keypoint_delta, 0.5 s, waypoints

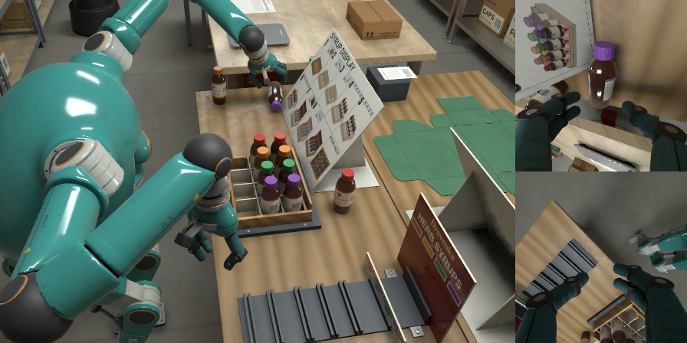R -66 664 506, 0 100 0, -85 0 52, 35, tips 0 -27 146, 12 25 147, -12 25 146. L 52 775 1295, 26 85 46, -95 31 -2, 59, tips 0 38 146, 12 -37 146, -12 -37 147. Base. Camera 856, 1 67 74, 100 -1 0

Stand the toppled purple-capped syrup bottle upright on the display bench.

R500500500496500502504500497t500500500i500500500m500499500 L512539522496500502505498500t500500500i500499500m500500500 B500500500
